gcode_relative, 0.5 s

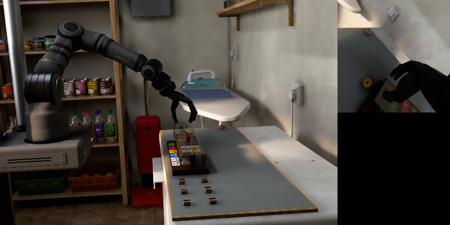R 505 166 105, 0 -1 -100, 100 0 0, 39, tips 12 14 104, 20 65 105, 5 65 105. Base. Camera 387 -1245 399, 5 98 -18, 100 -5 -4

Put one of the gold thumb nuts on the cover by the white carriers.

G91 G1 X-0.2 Y12.9 Z-29.3 A0.0 B0.0 C0.0 S39.0
